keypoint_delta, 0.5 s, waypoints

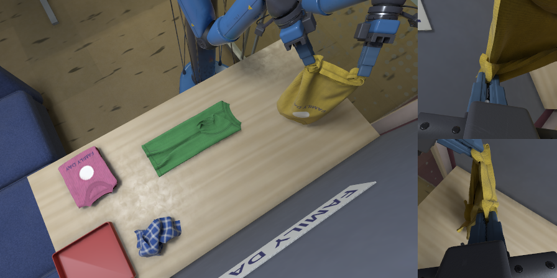R 275 547 398, 60 69 -40, -31 -25 -92, 6. L 416 548 357, -8 67 -74, 21 74 64, 8. Base. Camera 993, 0 96 29, 100 0 0

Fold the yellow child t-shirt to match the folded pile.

R517499459484502478495493488 L503500484522494494532500499 B500500500
